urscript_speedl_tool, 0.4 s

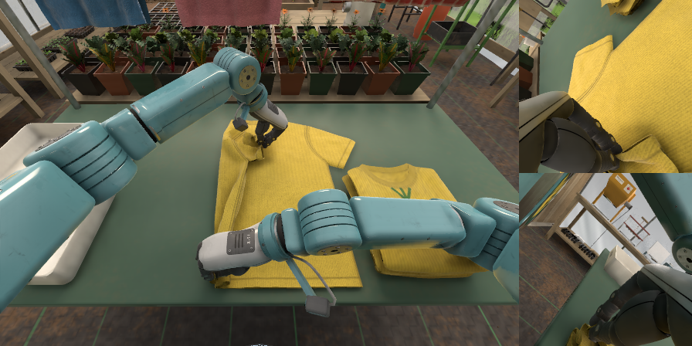R -78 403 114, -34 94 -1, -94 -34 0, 0, tips 15 41 125, 21 52 126, 3 46 125. L 12 401 443, -25 96 14, -94 -20 -28, 0, tips 12 -42 124, 22 -49 125, 3 -46 124. Base. Head 0 50. Camera 435, 0 77 64, 100 0 0

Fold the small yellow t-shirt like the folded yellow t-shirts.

speedl(in_tool([0.000, 0.017, -0.050, 0.21, 0.00, 0.00]), a=5) # right
rq_move(255) # right
set_thumb([0.000, 0.000, 0.000]) # right
set_index([0.000, 0.000, 0.000]) # right
set_middle([0.000, 0.000, 0.000]) # right
speedl(in_tool([-0.035, 0.064, -0.086, 0.16, 0.11, -0.03]), a=5) # left
rq_move(255) # left
set_thumb([0.000, 0.000, 0.000]) # left
set_index([0.000, 0.000, 0.000]) # left
set_middle([0.000, 0.000, 0.000]) # left
set_base([0.000, 0.000, 0.000])
set_head([0.00, 0.00])
